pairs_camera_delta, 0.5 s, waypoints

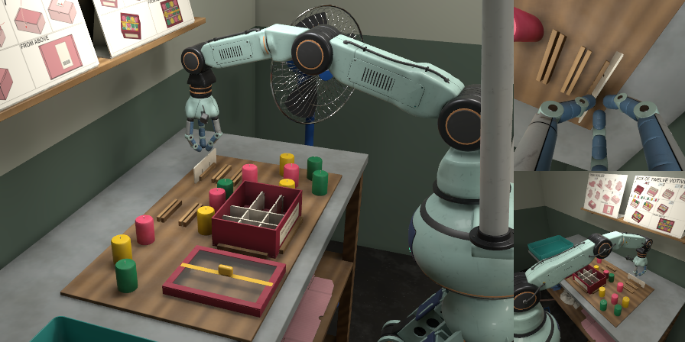R -150 -72 1708, 1 90 43, -94 -15 32, 13, tips 0 -14 146, 12 7 146, -13 7 146. Base. Camera 776, 0 -90 -44

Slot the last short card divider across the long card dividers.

position x=+1 y=+32 z=+15 grip=+5 thumb thumb_x=+0 thumb_y=-3 thumb_z=+0 index index_x=+2 index_y=+1 index_z=+0 middle middle_x=-3 middle_y=+1 middle_z=+0
